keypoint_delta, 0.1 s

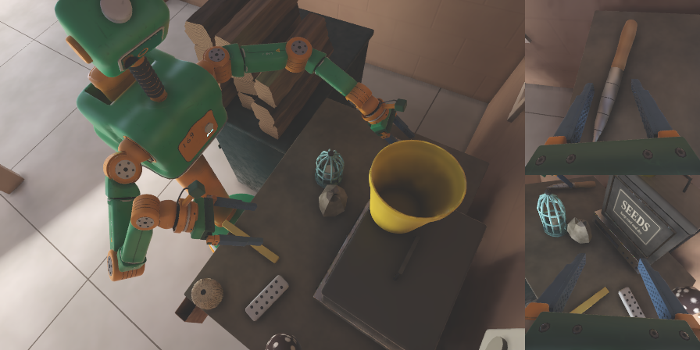R -118 644 217, 82 57 5, 19 -20 -96, 80. L 314 828 506, 67 68 -30, -40 -1 -92, 56. Camera 870, -13 88 46, 99 15 0

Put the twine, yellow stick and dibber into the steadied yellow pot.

R500500500 L503506499
